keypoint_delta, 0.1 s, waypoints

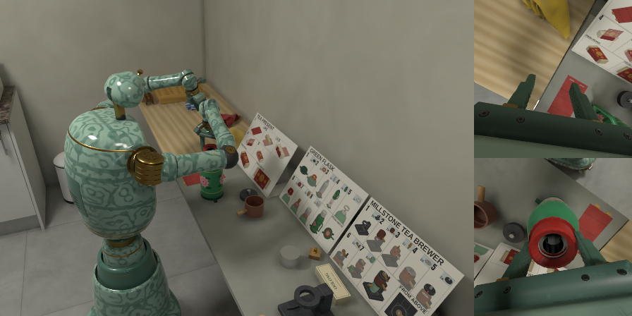R -114 893 1563, 0 100 1, -91 0 42, 69. L -178 835 1878, 28 93 24, 64 0 -76, 58. Base. Camera 1908, 1 51 86, 100 -1 0

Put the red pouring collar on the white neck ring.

R500502499490501505508501496 L500500500 B500501500
